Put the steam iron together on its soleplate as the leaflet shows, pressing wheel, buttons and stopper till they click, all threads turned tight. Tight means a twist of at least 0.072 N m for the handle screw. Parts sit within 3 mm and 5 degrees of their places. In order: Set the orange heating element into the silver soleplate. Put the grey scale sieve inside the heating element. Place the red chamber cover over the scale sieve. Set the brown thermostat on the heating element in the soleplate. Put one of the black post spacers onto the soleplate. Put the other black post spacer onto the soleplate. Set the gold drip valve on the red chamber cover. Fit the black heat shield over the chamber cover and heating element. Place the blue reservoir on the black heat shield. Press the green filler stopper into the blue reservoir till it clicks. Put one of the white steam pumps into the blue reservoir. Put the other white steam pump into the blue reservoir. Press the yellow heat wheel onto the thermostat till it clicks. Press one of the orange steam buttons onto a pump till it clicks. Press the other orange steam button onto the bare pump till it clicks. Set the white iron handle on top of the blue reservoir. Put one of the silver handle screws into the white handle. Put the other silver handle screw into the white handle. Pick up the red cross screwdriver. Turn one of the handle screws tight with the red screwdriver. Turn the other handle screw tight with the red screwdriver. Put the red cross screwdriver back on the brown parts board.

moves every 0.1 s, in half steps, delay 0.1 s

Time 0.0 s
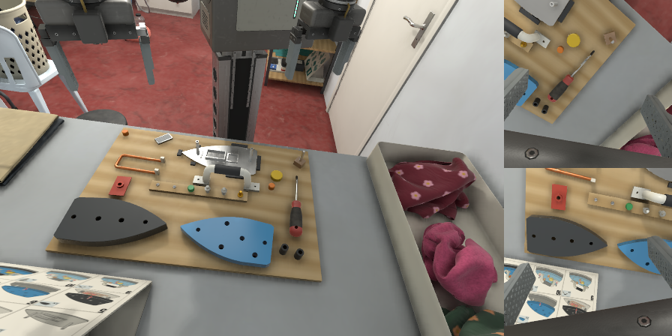C548 R445565351500600500594500533110e407478399 L540564377500600500594500533110e572469433

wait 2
R496498500
R488498502
R480498505498502498500
R470498505e477502521
R462498508498504496500e473502527
R456498510498504496500e467504531
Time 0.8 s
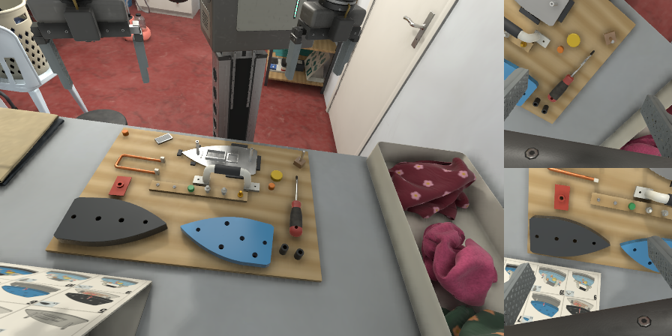C548 R442564351501600499595499532110e404479401 L540565377500600500594500533110e572469433

R453500514498504494500e459510536
R449502518498504492500e455514538
R445506520500504492500e452518542
R441512524500504490500e448524544
R441518528500502488500e444532548
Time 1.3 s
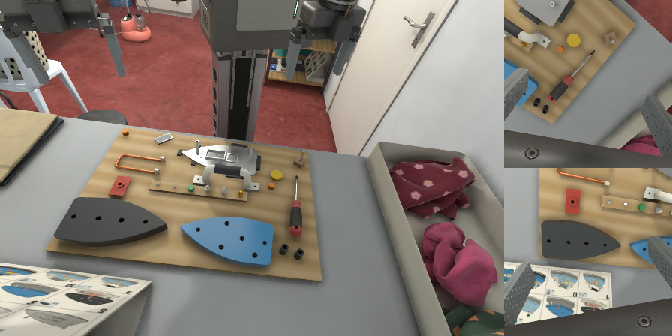C548 R430565354506600498596495529110e394482410 L540564377500600500594500533110e572469433

R447524532499500486500e442538550
R453532536499500484500e442546548
R459540538501498484500e442554546
R467548537501494482500e444562542
R479554537501492480500
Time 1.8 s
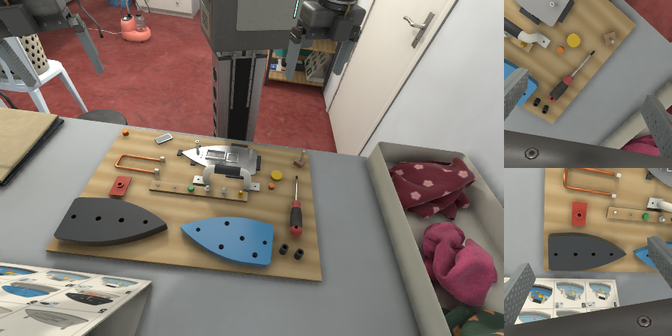C548 R418571362519598497594483529110e380492421 L540564377500600500594500533110e572469433

R492560538501488476500
R505564536501484476500e453582524
R521566531501482474500e458590512
R537568521499478474500e464600497
R552570510495474474500e473606483
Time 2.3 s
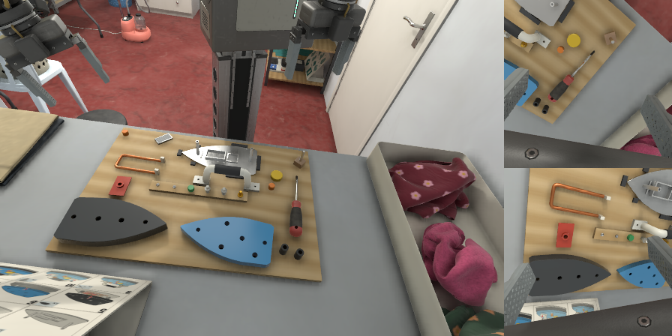C548 R416584370535594500587467537110e368510428 L539564377500600500594500533110e572469433

R566568499493472476500e483604469
R578562491491468476500e494600454
R590554486489464478500e506594440
R597546484487462481500e517586429
R603540484485458485500e527574421
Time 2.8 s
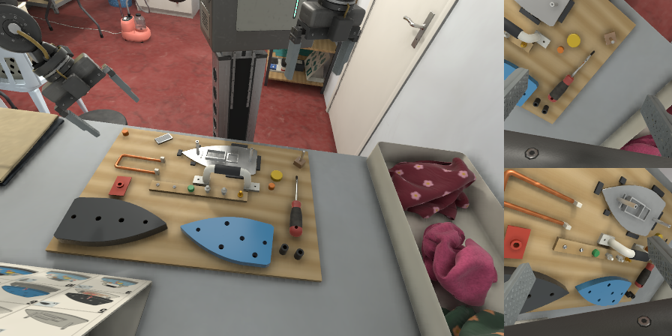C548 R433601370554584508565452559110e365534420 L539565377500600500594500533110e572469433

R603532484484456489500e535558417
R602522486482454491500e542542412
R598512486480452495500e550522410
R592508488480452499500e556504408
R584502489478452503500e562492411
